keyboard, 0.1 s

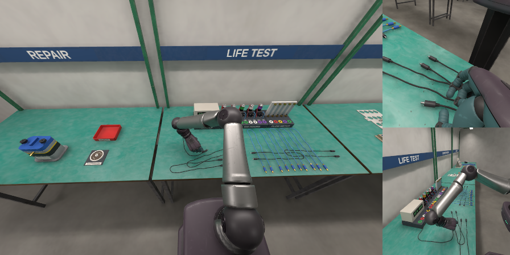R 68 733 480, 45 87 19, 39 0 -92, 11, tips 18 28 106, 18 65 108, 7 44 74, -10 40 66, -21 39 60. Base. Camera 785, 0 74 67, 100 0 0

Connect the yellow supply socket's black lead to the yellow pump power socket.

> x1
